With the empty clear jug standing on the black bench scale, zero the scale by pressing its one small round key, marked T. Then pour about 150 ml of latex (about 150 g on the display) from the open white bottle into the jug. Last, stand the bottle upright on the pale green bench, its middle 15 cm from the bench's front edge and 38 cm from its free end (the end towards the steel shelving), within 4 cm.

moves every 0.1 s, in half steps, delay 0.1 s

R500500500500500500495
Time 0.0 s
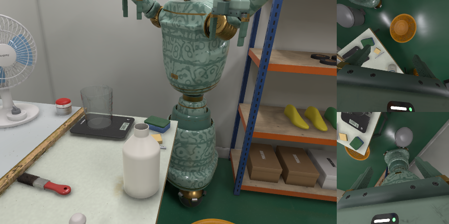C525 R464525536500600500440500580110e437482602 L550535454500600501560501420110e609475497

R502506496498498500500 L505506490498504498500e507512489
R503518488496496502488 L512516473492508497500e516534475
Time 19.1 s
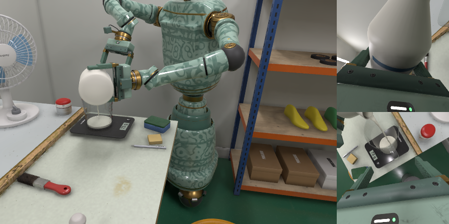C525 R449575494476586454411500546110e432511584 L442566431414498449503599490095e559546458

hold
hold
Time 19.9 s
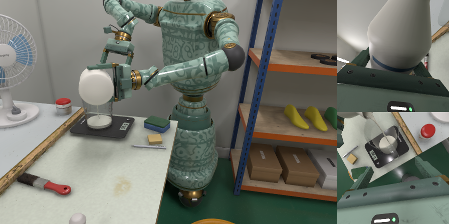C525 R449575494476586454411500546110e432511584 L442566431414498449503599490095e559546458

hold
hold
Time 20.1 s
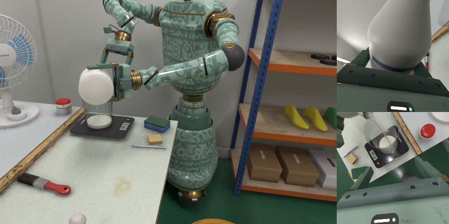C525 R449575494476586454411500546110e432511584 L442566431414497449503599489095e559546458

hold
hold
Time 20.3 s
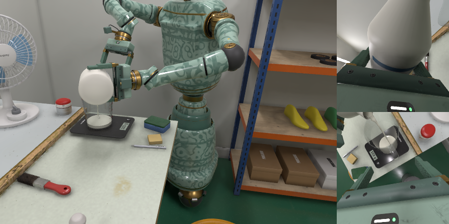C525 R449575494476586454411500546110e432511584 L442566431414497449503599489095e559546458

hold
hold
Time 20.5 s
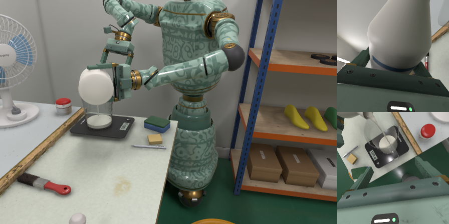C525 R449575494476586454411500546110e432511584 L442566431414497449503599489095e559546458

hold
L502496502498500500500
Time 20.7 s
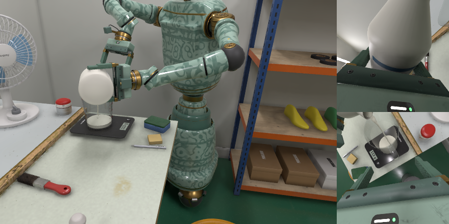C525 R449575494476586454411500546110e432511584 L442566431414497449503599489095e559546458

hold
hold
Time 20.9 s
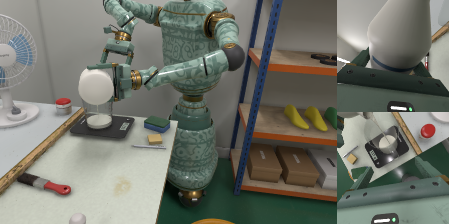C525 R449575494476586454411500546110e432511584 L442566431414497449503599489095e559546458

hold
hold
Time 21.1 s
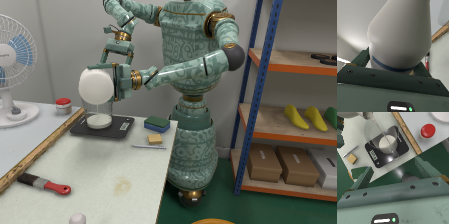C525 R449575494476586454411500546110e432511584 L442566431414497449503599488095e559546458

hold
hold
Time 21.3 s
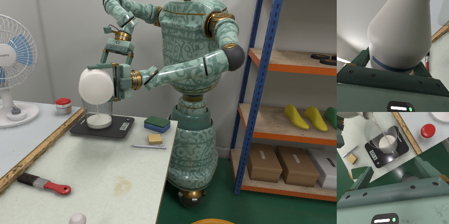C525 R449575494476586454411500546110e432511584 L442566431414497449503599488095e559546458

hold
hold
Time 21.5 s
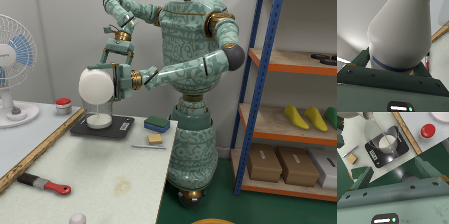C525 R449575494476586454411500546110e432511584 L442566431414497449503599488095e559546458

hold
hold
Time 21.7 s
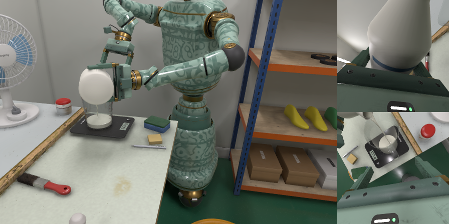C525 R449575494476586454411500546110e432511584 L442566431414497449503599488095e559546458

hold
hold
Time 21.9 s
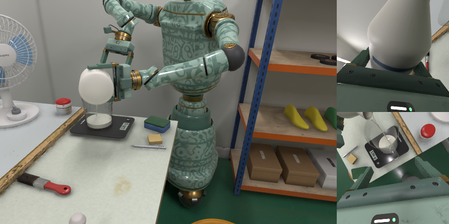C525 R449575494476586454411500546110e432511584 L442566431414497449503599488095e559546458

hold
hold
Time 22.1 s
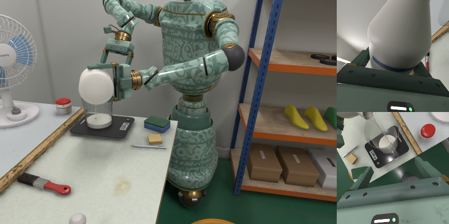C525 R449575494476586454411500546110e432511584 L442566431414497449503599488095e559546458

hold
hold
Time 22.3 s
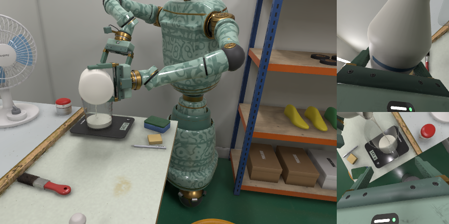C525 R449575494476586454411500546110e432511584 L442566431414497449503599488095e559546458

L500496500498500500500
L500496500500500500500
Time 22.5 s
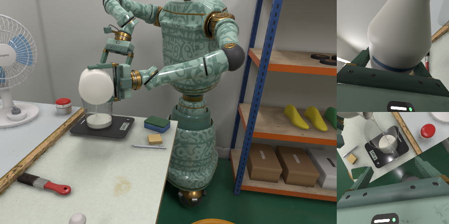C525 R449575494476586454411500546110e432511584 L442566431414497449503599488095e559546458

L502502500510500503500
L504510498522500506500
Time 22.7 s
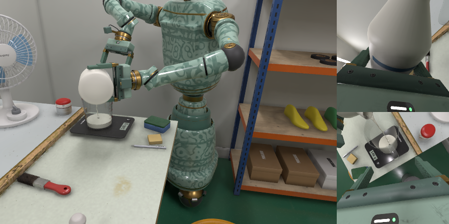C525 R449575494476586454411500546110e432511584 L442566431414497449503599488095e559546458

L504518496531500510500
L502520496535500510500
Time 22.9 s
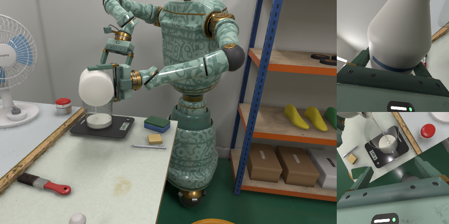C525 R449575495476586454411500546110e432511584 L442567430414499449501600496095e559547458

L502520500535500510500
L502518502535500510500e500502500
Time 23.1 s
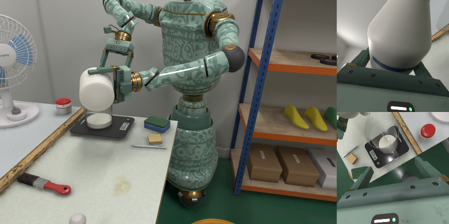C525 R449575494476586454411500546110e432511584 L442570430414502449498600509095e559548458

L500518504533498510500e500504502
L498516506531498510500e498506502
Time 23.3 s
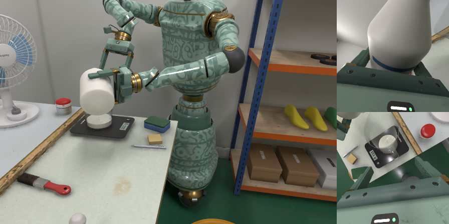C525 R449575494476586454411500546110e432511584 L442572430414506450494597522095e560548458

L499512508525500508500
L500508506519500507500
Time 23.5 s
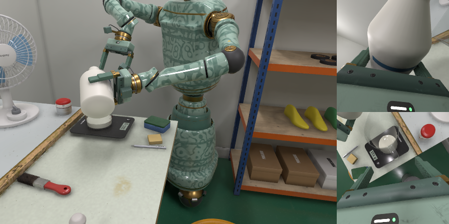C525 R449575494476586454411500546110e432511584 L442574430414509450491594533095e559549459

R502498502 L502502504510500503500
hold
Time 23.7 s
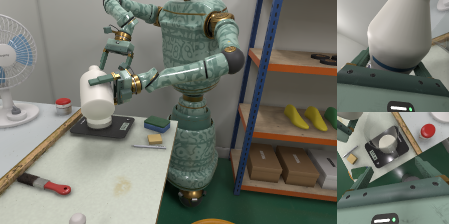C525 R448575494476586454411500546110e432511584 L442575431413511451488591540095e560549459

hold
hold
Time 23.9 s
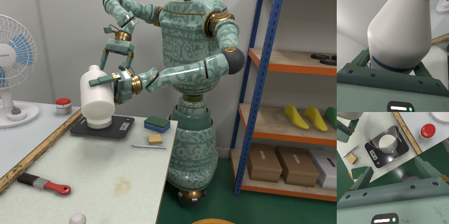C525 R449575495476586454411500546110e432511584 L442576431413511451488590542095e560549459

hold
hold
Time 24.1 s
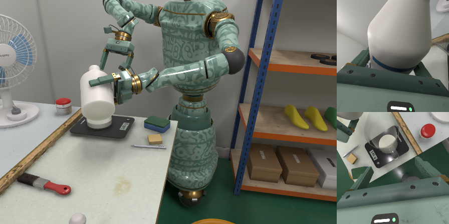C525 R449575495476586454411500546110e432511584 L442576431413511451488590542095e560549459

hold
hold
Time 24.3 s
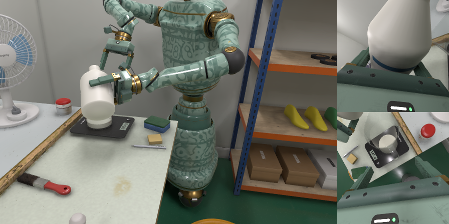C525 R449575495476586454411500546110e432511584 L442576431413511451488590542095e560549459

L504500494506498504500
L509502485513494509500
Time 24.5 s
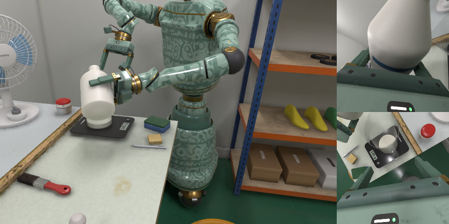C525 R449575495476586454411500546110e432511584 L442576431413511451488590542095e560549459

L516506477519490513500
L520510473523486516500
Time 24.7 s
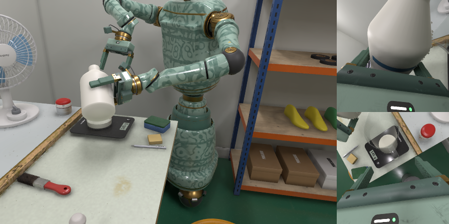C525 R449575495476586454411500546110e432511584 L443576429414511450485588546095e560550459

L520510469525486516500
L520510469527486518500
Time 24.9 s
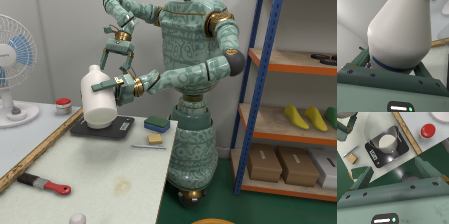C525 R449575495476586454411500546110e432511584 L445577426416511447478582552095e561552459

L520510469527486518500
L522512468527486518500
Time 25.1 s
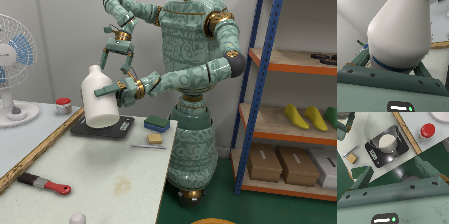C525 R449575495476586454411500546110e432511584 L447579423418511444470575559095e562554460

L522512466527484516500
L522514468527484516500
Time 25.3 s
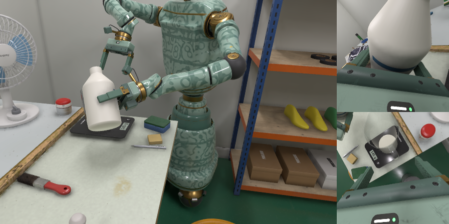C525 R449575495476586454411500546110e432511584 L449580419420512441462566565095e563555460

L520514469527486518500
L522518466527486518500
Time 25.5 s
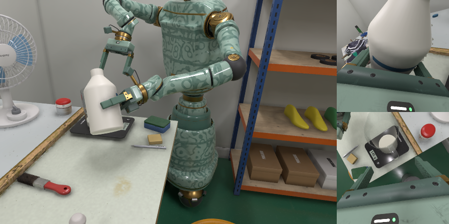C525 R449575495476586454411500546110e432511584 L451582416423514438455556569095e563556461

L524522464527486516500
L525526462527486516500
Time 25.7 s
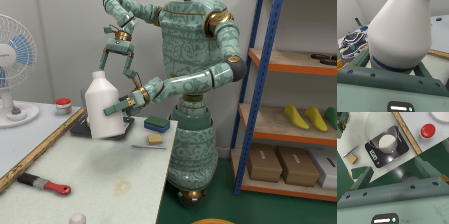C525 R449575495476586454411500546110e432511584 L453584412425515436448545572095e563558461

L525530462527486518500
L525532462527484518500
